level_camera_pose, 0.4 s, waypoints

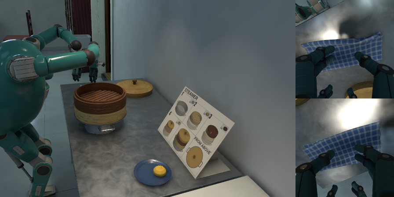R -347 628 1642, -1 100 0, -10 -1 -100, 42, tips 0 -30 145, 12 29 147, -12 29 146. L -469 630 1660, -1 100 0, 9 0 100, 42, tips 0 30 145, 12 -29 147, -12 -29 147. Base. Camera 764, 2 42 91, 100 -6 0
R413657660499600500490499400042t500500500i500500500m500500500 L383658665499600500509500600042t500500500i500500500m500500500 B500500500

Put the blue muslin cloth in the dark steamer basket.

R414656663500600500504500400043i500501500m500501500 L385657662500600501495499600042
